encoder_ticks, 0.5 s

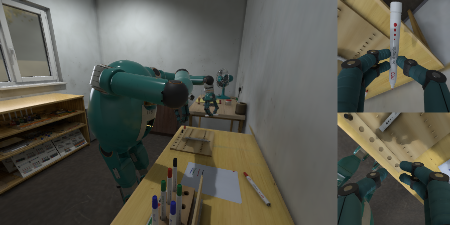R joints 91 33 -64 120 87 -100 145, 314 2 155, 1 0 -100, 77 -64 1, 19, tips 0 -19 146, 12 17 147, -12 17 147. L joints 52 77 -36 111 86 -74 -97, 469 285 122, 21 -25 -94, 76 65 0, 7, tips 0 12 145, 12 -12 146, -12 -12 146. Torso joints 467. Base. Camera 501 -767 428, -30 91 -28, 95 32 1
3078,2418,1322,3417,3038,916,3693,19,0,-19,146,12,17,147,-12,17,147,2635,2929,1636,3316,3031,1202,946,7,0,12,145,12,-12,146,-12,-12,146,467,0,0,2048

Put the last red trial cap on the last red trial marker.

3131,2181,1261,3193,2975,954,3581,18,0,-19,146,12,17,147,-12,17,147,2634,2929,1637,3316,3032,1203,945,0,0,-11,132,12,6,137,-12,8,137,467,0,0,2048
